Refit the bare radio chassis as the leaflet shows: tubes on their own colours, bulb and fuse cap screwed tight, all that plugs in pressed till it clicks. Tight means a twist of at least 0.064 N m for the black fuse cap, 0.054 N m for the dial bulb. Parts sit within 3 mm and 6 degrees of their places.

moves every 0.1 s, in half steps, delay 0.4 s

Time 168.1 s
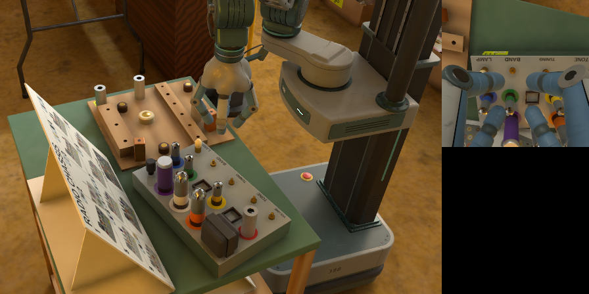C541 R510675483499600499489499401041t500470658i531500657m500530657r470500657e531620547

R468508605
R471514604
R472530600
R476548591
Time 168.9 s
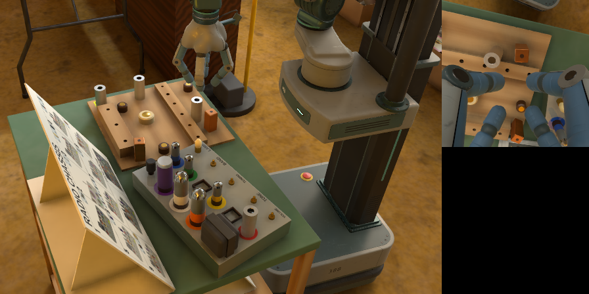C541 R498680526500600499489499401041t500470658i531500657m500530657r470500657e537623575

R501526503
R500510500
hold
hold
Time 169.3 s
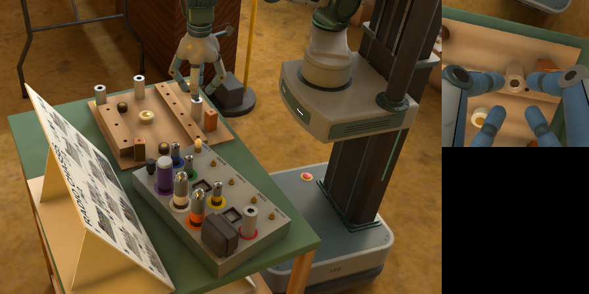C541 R495694535500600500489500401041t500470658i531500657m500530657r470500657e538636579

R500514500
R500528500
R502532501
R502526501
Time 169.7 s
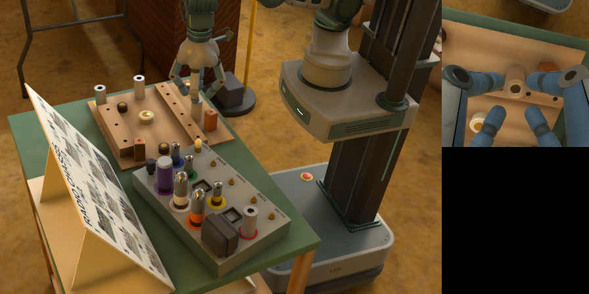C541 R495696535500600500489500401041t500470658i531500657m500530657r470500657e538640579

R500522500
R498516499
R500508500
hold
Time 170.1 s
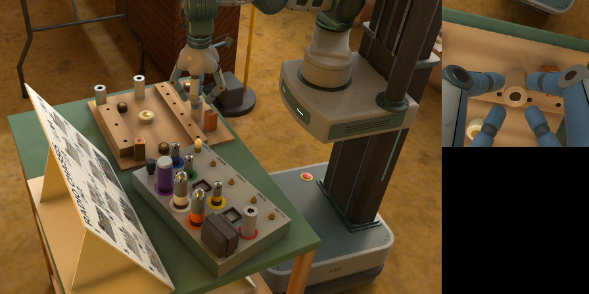C541 R496701535500600500489500401041t500470658i531500657m500530657r470500657e538644578

hold
hold
R500500500500502500500t500505500i495500500m500496500r504500500
hold
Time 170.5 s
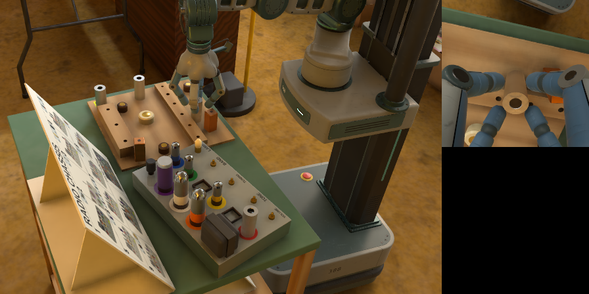C541 R496704535500600500489500401041t500470658i531500657m500530657r470500657e538648578

Rt500505500i495500500r504500500
Rt500505500i495500500m500496500r504500500
Rt500505500i495500500r504500500
Rt500505500i495500500m500496500r504500500
Rt500506500i495500500m500496500r504500500
R500498500t500503498i496500498m500497498r504500498
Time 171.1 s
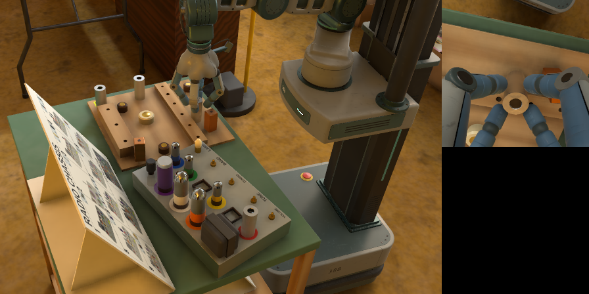C541 R496704535500600500488500401033t500475658i526500657m500527657r474500657e538648578

R500480500502498501500t500509494i485500492m500486493r514500493
R501458498t500516491i476500486m500477487r523500487
R501432492t500517491i474500485m500474486r525500486
R501414485500502500500
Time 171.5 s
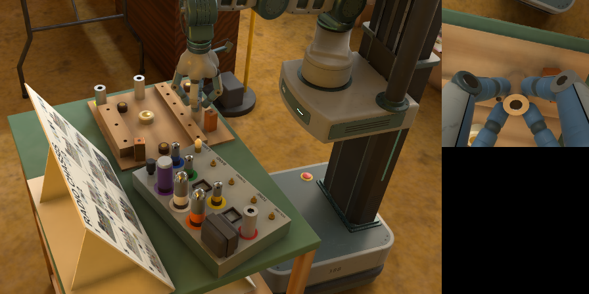C541 R496704535500600500488500401026t500479658i522500658m500524658r477500658e538648578

R503404472m500475487
R508404456
R512418434
R513436418500502500500
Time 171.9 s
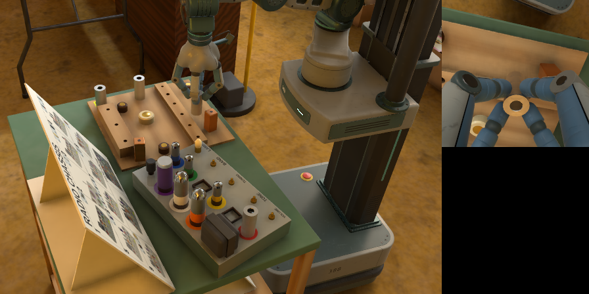C541 R496696535500600501489500401023t500481656i520500657m500522656r479500656e538640578

R514460403
R517480394499502502500
R518492390
R516498389
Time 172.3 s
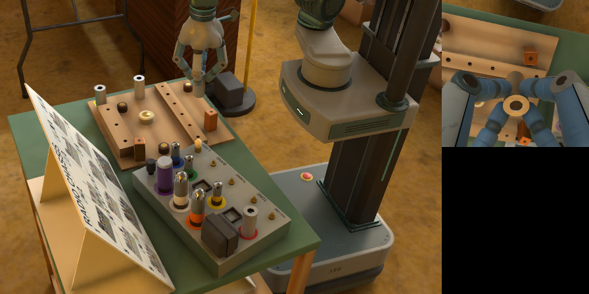C541 R497677526500600500488500401022t500481656i520500657m500522656r479500656e536620576

R516500389499502502500
R517500388
R519500388
R517500388497500501500
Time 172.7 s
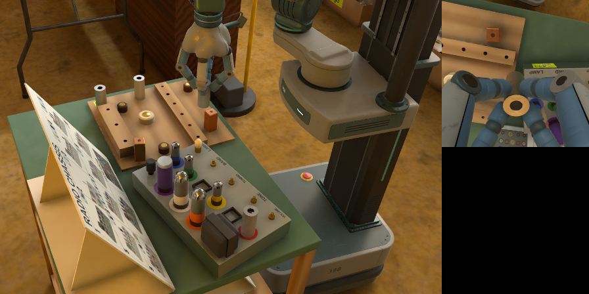C541 R501671504500600501486501401022t500481656i520500657m500522656r479500656e531615564

R517502388497502501500
R516504389
R516510398
R514516410
